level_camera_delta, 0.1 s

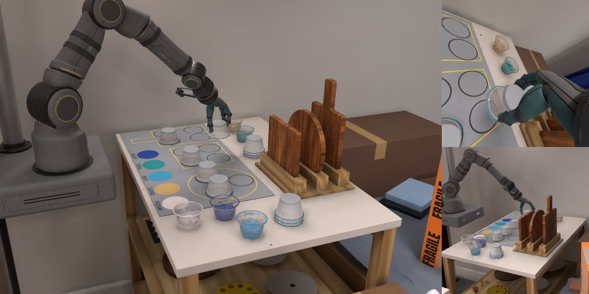R -6 507 1396, 5 100 -3, 67 -1 75, 53, tips 12 6 105, 20 73 106, 5 71 105. Base. Camera 616, 0 38 92, 100 0 0

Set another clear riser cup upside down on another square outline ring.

R479513545500499500485t500507500i500499500m500495500 B500500500
